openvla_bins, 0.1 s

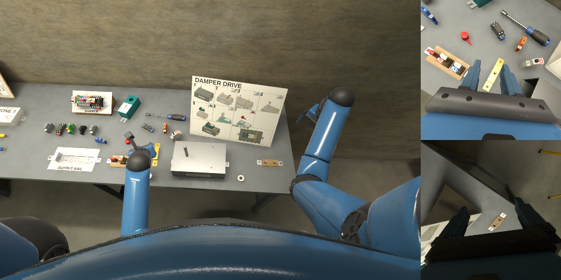R 423 -50 831, 1 37 93, 64 71 -29, 94. L -288 33 851, -23 -20 95, 94 -30 16, 42. Base. Camera 881, 0 -49 -87

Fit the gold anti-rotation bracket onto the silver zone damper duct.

128 128 128 128 128 128 255 134 129 130 131 128 134 114 128 128 128
